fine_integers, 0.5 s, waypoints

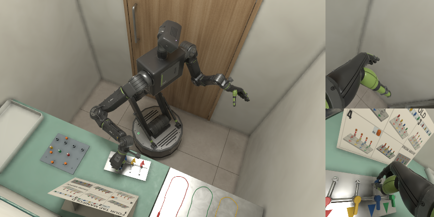R 293 -589 62, 1 0 -100, 17 -99 0, 1, tips 15 35 124, 17 59 125, 6 45 63, -10 42 56, -22 42 51. L 522 278 183, 82 -29 -49, -29 -95 9, 96, tips 15 12 123, 21 -106 124, 4 -106 125, -13 -107 122, -28 -104 102. Base. Camera 756 -723 1542, -35 36 -86, 68 73 3
29268,-58922,6159,-31280,-2627,-202,106,1513,3548,12408,1718,5856,12536,642,4452,6319,-1042,4215,5607,-2203,4203,5097,52189,27822,18332,25188,-3052,14380,9600,1501,1198,12309,2111,-10567,12423,399,-10621,12530,-1255,-10690,12154,-2815,-10438,10222,0,0,0

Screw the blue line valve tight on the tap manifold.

29196,-59038,6146,-31022,5249,-95,0,1804,5183,11805,1880,4307,11950,641,4458,6315,-975,4146,5689,-2162,4203,5079,52266,27789,18307,25195,-3068,14386,9600,1500,1195,12310,2112,-10563,12425,399,-10616,12531,-1257,-10692,12153,-2816,-10435,10223,-32,-6,-1
